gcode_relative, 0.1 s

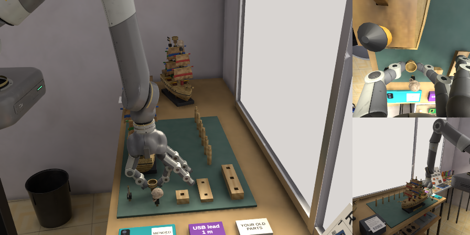R 483 14 53, 5 1 -100, 99 11 5, 24, tips 0 -25 175, 30 113 167, 0 21 178, -30 112 167. Base. Camera 598 -830 668, -4 90 -43, 100 3 -3

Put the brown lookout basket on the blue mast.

G91 G1 X0.1 Y0.0 Z0.4 A0.0 B0.0 C0.0 S9.0
M100 (index) 0.0 -2.4 1.3
M100 (ring) 0.0 -2.4 1.7
